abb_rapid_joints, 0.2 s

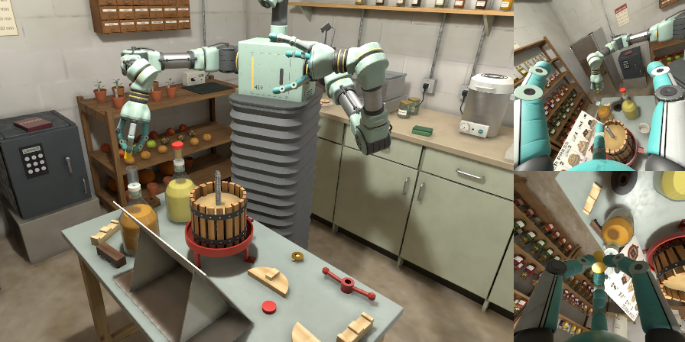R joints 91 45 -89 98 -138 100 104, 598 -269 347, 34 -7 -94, -13 98 -12, 16, tips 0 -16 146, 13 8 146, -14 8 146. L joints 55 37 0 104 -90 102 -139, 447 178 637, 4 -100 -7, -99 -5 10, 142, tips 0 82 147, 71 -41 147, -71 -41 147. Torso joints 490. Base. Camera 1430 562 806, -82 -37 -43, -42 91 2
T_ROB_R: MoveAbsJ [91.2,45.2,-88.7,97.7,-138.3,100.0,104.0], vmax, fine, tool0;
T_ROB_R: g_MoveTo 15.7;
T_ROB_R: Set_thumb [0.0,-16.3,146.4];
T_ROB_R: Set_index [13.1,7.7,146.5];
T_ROB_R: Set_middle [-14.1,7.7,146.3];
T_ROB_L: MoveAbsJ [54.8,36.7,0.2,104.2,-89.7,101.8,-139.3], vmax, fine, tool0;
T_ROB_L: g_MoveTo 142.1;
T_ROB_L: Set_thumb [0.0,82.0,146.6];
T_ROB_L: Set_index [71.1,-41.0,146.5];
T_ROB_L: Set_middle [-71.1,-41.0,146.5];
Set_torso [490.5];
Set_base [0.0,0.0,0.0];

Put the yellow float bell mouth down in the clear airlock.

T_ROB_R: MoveAbsJ [92.5,34.2,-89.7,76.0,-128.8,105.2,93.1], vmax, fine, tool0;
T_ROB_R: g_MoveTo 0.2;
T_ROB_R: Set_thumb [0.0,-8.8,143.4];
T_ROB_R: Set_index [4.1,1.8,141.5];
T_ROB_R: Set_middle [-5.5,2.1,142.0];
T_ROB_L: MoveAbsJ [54.8,36.7,0.3,104.4,-89.6,101.8,-139.2], vmax, fine, tool0;
Set_base [-0.1,0.1,0.0];
